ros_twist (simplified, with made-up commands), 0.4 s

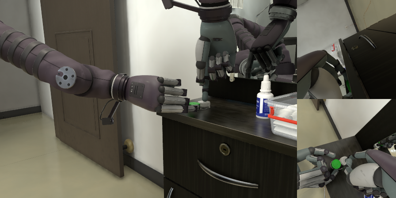R 636 -467 676, -35 -7 -93, 91 19 -36, 0, tips 35 88 105, 30 119 140, 5 32 67, -9 30 61, -22 31 56. L 663 -414 634, 79 -57 -22, 58 81 -3, 19, tips 15 -17 139, 15 -67 140, 7 -35 79, -9 -32 70, -22 -31 62. Camera 92 -680 789, 81 54 -21, 55 -84 -4

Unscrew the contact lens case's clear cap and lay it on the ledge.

right_twist: {linear: {x: 0.000, y: 0.001, z: 0.000}, angular: {x: 0.00, y: 0.00, z: 0.00}}
right_gripper: {position: 0.000}
right_thumb: {thumb_x: 0.000, thumb_y: 0.000, thumb_z: 0.000}
right_index: {index_x: 0.000, index_y: -0.003, index_z: 0.002}
right_middle: {middle_x: 0.000, middle_y: 0.000, middle_z: 0.000}
right_ring: {ring_x: 0.000, ring_y: 0.000, ring_z: 0.000}
right_little: {little_x: 0.000, little_y: 0.000, little_z: 0.000}
left_twist: {linear: {x: 0.002, y: 0.002, z: 0.003}, angular: {x: -0.02, y: -0.02, z: 0.09}}
left_gripper: {position: 0.018}
left_thumb: {thumb_x: 0.000, thumb_y: 0.000, thumb_z: 0.000}
left_index: {index_x: 0.000, index_y: 0.000, index_z: 0.000}
left_middle: {middle_x: 0.000, middle_y: 0.000, middle_z: 0.000}
left_ring: {ring_x: 0.000, ring_y: 0.000, ring_z: 0.000}
left_little: {little_x: 0.000, little_y: 0.000, little_z: 0.000}
